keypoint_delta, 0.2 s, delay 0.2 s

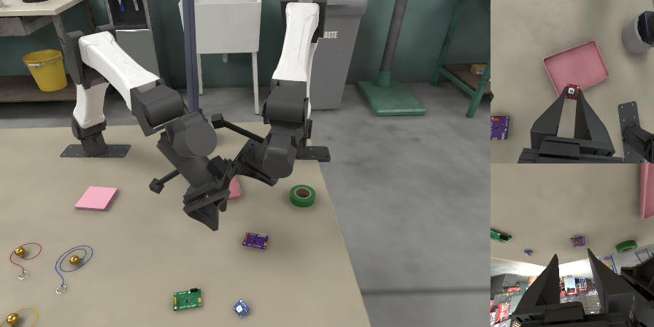R -69 494 485, 56 81 -15, 24 1 97, 53. L -40 479 634, -46 85 27, 35 -11 93, 21. Camera 564, -1 60 80, 100 2 0

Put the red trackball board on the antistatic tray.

R417481505494505503497503502 L444515537519507499523508519
